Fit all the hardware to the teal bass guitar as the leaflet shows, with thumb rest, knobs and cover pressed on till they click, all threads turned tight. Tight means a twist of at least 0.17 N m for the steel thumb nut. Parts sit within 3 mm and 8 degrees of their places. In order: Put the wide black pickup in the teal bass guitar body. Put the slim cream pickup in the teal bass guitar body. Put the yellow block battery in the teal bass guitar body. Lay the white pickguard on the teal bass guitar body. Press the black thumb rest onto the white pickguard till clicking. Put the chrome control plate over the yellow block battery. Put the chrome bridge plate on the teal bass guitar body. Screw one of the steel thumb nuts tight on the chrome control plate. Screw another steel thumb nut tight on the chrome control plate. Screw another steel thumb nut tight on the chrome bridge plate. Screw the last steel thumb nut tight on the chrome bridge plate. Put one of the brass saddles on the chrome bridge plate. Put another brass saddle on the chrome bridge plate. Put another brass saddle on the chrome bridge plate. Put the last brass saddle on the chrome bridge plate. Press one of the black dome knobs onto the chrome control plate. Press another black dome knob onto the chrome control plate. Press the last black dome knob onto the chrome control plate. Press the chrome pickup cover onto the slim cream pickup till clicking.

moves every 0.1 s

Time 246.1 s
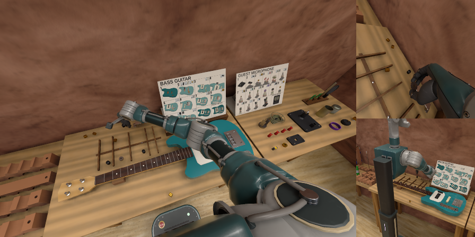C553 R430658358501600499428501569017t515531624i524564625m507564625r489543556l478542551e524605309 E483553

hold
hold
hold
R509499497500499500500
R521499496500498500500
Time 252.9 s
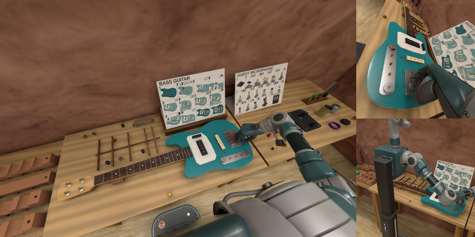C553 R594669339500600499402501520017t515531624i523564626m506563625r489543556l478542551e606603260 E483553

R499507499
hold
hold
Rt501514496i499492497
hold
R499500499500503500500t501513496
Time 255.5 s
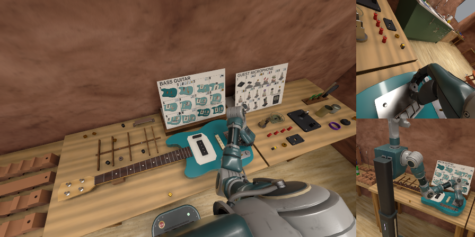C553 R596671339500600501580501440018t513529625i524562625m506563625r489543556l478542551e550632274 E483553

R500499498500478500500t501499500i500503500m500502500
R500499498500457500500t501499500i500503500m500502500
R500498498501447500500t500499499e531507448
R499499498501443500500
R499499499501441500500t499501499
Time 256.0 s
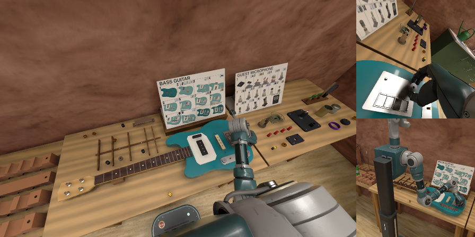C553 R596671339500600500600500509025t515526624i524565625m506566625r489543556l478542551e561635254 E483553

R499499499501441500500e553483450
R499499499501441500500t499502500
R499498499502442501500t500501500r500500501
R498498500502443501500i500501500m500501500r500499502l500499501
R498498500502447500500t501499500r501497503l501497503
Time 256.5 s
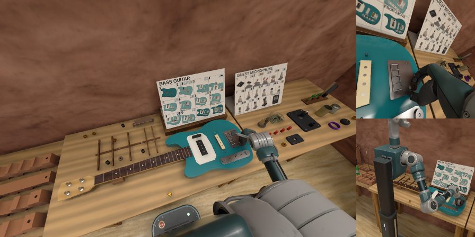C553 R594671339500600499529500596024t514527624i524566625m506566625r490542557l478541551e590620234 E483553

R499498500502452500500r500498503
R500498500501457501500r500498503l501499504
R501498500501463501500r500500502
R501498500501467500500r500500502l500501503
R501498500500468499500r500500502l500500501e514475526
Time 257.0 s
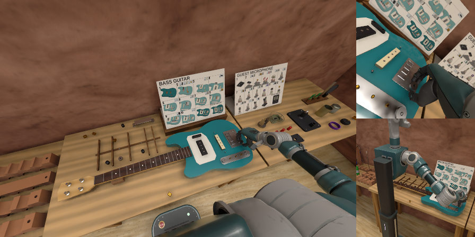C553 R593672339500600500458500591025t515526624i524567625m506567625r490540561l479539556e615591243 E483553

R500499501500466499500l500500501
R499499500500463501500i500499500r500501501
R498499500501460501500r500501501
R498499499501454500500
R498500499500447500500i500499500
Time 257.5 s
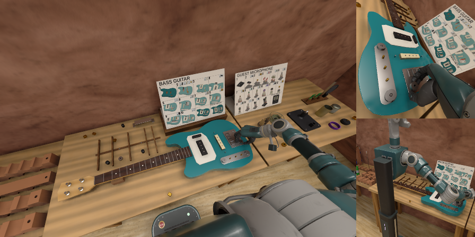C553 R593672339500600500407500538025t515527624i524567625m506567625r490541563l478539557e613593255 E483553

R499499500500442500500
R499499500500441500500m500499500r500499503l501500503
R499498500500448499500t500504500i500496500m500496500
R499498499500458499500m500496500
R500499498500486499500i500496500m500496500
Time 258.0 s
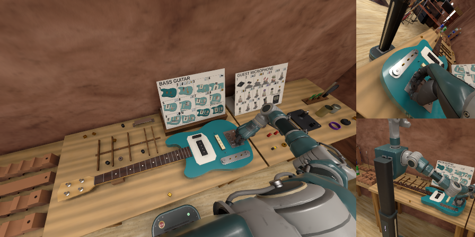C553 R594672339500600500412500452020t515529624i524564625m506564625r490540566l479539560e604597278 E483553

R501499498500517500500t500498500i500501500m500495500
R501500497500541500500t500504499i499498499m500498499l500500499
R501500498500553500500t501511497i499495498m500495497r500500497l500500498e521493457
R501499498500558499500t502517495i499492498m500493496l500500497
R501498499500559500500t502514496m500492497r500500497
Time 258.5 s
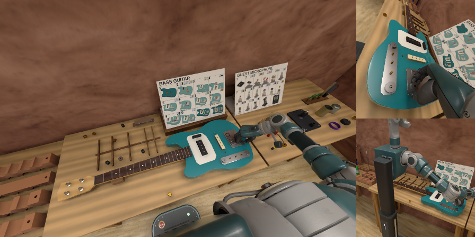C553 R593672339500600500405501531017t515532623i524564625m506564625r490540563l479539557e612594262 E483553

R501498499500553500500i499492498m499491497r500500497l501501497
R501498499501545500500r500500497
R501498500501540499500r500500497l501501498
R501498500501536499500i498491497r500500497l500500498e508483487
R500498500501533500500e501498485
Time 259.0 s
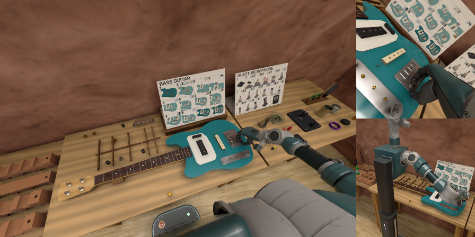C553 R593672339500600499453501588015t516533623i525564625m505562625r490540559l479540554e618586248 E483553

R499498500501531501500r500501498l500500498e491519478
R499498499501532501500
R499498500500536500500
R499498500500541499500t500512496m501494497r499501499l500501499
R500498500500546499500
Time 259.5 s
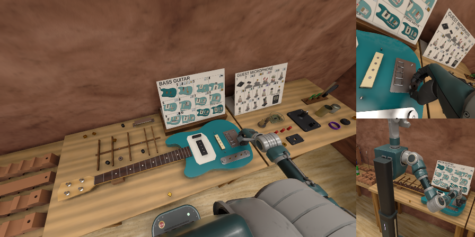C553 R593672339499600500519500598016t516532624i525563625m506562625r490541557l479541552e604607235 E483553

R500498500499552499500
R501499500499556499500m500494498r500501499l500501499
R501499500499557499500e440540530
R501499499499558499500
R501499499499558499500
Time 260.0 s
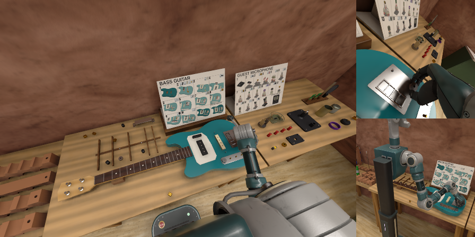C553 R595671339499600501591501542016t516531624i524562625m506561625r490542556l478542551e571632245 E483553

R501499499498558499500e456510554
R502499499498557499500
R502499499498554499500t500509498i499496499m500497499r500501500
R501498498499547499500t501502500i500499500m500499500r500501500
R501500498499535499500t501500500i500501500m500501500r500499500
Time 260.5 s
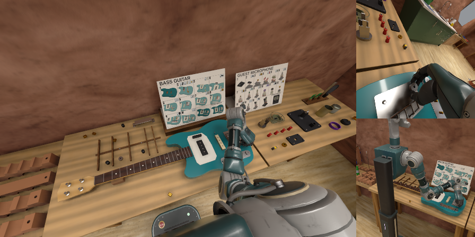C553 R595671338500600501580501440018t514529624i525562625m506562625r490543556l478542551e551632271 E483553

R501503498499518499500t501499500i500502500m500501500r500499500
R501504498t502499500i500503500m500502500
Rm500502500
R500502499i500501500
Rt502500499
hold
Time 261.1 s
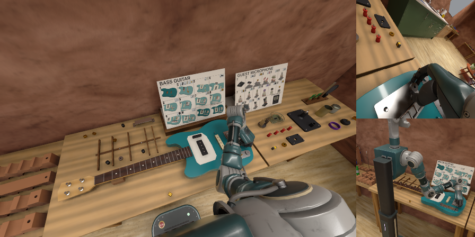C553 R596672339500600500574500433022t514527624i525565625m506564625r490542556l478542551e550631277 E483553

R501501499500493500500
R501499499500479500500t502501500e512505480
R500497499500464500500m500501500
R500497498501452500500
R500498498501445501500e535504446
